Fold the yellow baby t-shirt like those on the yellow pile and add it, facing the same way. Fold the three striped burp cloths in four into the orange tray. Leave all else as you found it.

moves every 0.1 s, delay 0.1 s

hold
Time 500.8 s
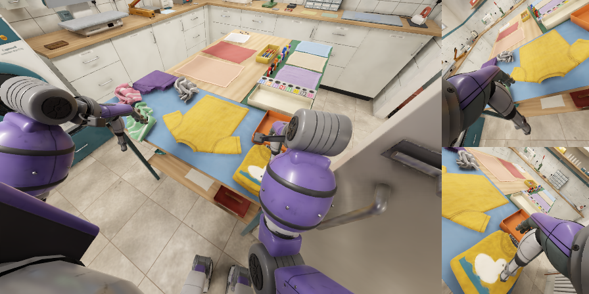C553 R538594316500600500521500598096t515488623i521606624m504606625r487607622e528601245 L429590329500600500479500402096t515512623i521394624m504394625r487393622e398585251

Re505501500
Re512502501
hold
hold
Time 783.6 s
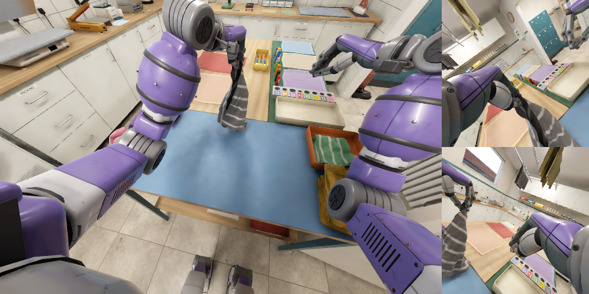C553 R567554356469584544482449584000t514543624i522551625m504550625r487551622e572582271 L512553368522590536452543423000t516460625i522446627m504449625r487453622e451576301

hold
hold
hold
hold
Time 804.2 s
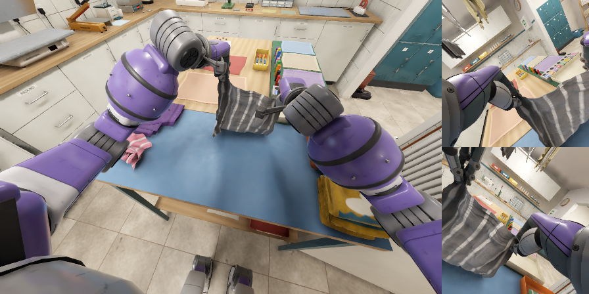C553 R546572347509589545514454588000t516543624i517554626m505550626r487547622e593575262 L502561364517592536461540417000t515460625i522447627m504449625r487453622e429571301

R515483509498492501500 L505494504
R514483509498492501500 L505495504501501500500
R513484509498492501500 L505496504
R512485509499494501500 L505496503
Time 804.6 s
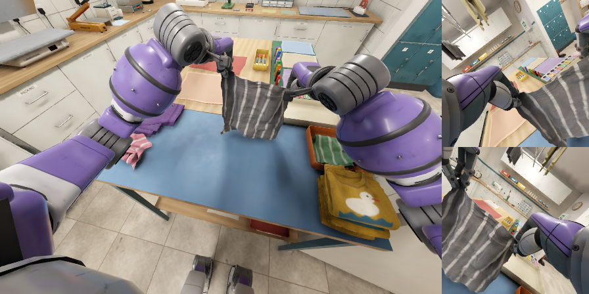C553 R551566350504590543505457590000t516543624i517554626m505550626r487547622e597570262 L504559366518591537460541418000t516460625i522447627m504449625r487453622e431570302

R511485509500496501500 L504496503
R509487509 L503496503501501499500
R509487509 L503497503
R507489508 L503497503
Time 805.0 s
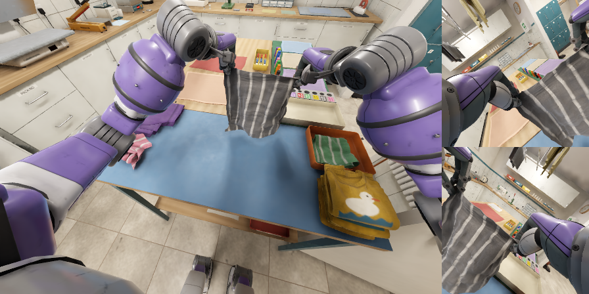C553 R556559355500591542500458591000t516543624i517554626m505549626r487547622e600564264 L506557367519591537459542419000t516460625i522447627m504449625r487453622e433569303

R506491507 L503497502
R503494504 L502499501
L501500500501500500500
hold
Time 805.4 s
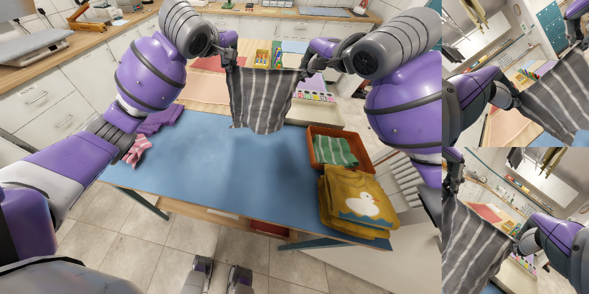C553 R558556357500591542500458591000t516543624i517554626m505549626r487547622e599563265 L507556368519591537459542419000t516460625i522447627m504449625r487453622e434568304

R500500500
hold
hold
hold
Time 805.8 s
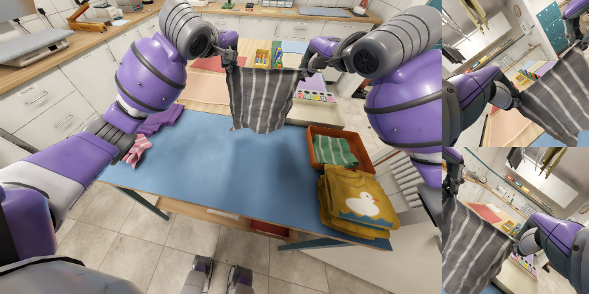C553 R558556357500591542500458591000t516543624i517554626m505549626r487547622e599563265 L507556368519590538459543419000t516460625i522447627m504449625r487453622e433568304

hold
hold
hold
hold
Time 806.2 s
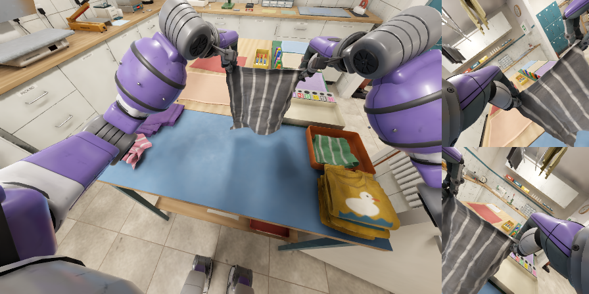C553 R558556357500591542500458591000t516543624i517554626m505549626r487547622e599563265 L507556368519590538459543419000t516460625i522447627m504449625r487453622e433568304

hold
hold
hold
hold
